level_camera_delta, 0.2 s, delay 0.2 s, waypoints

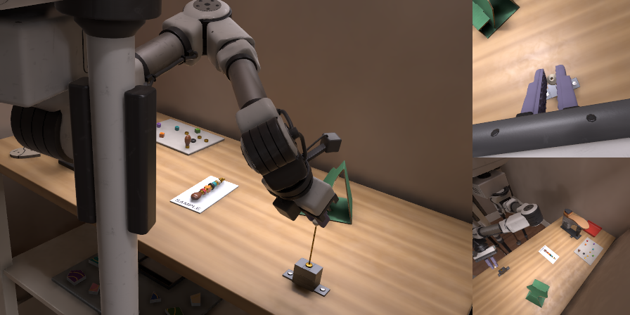R 179 429 738, 49 74 45, 68 0 -73, 14. Base. Camera 572, 4 41 91, 100 -9 0

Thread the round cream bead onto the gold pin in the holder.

R500517499500500500486 B500500500
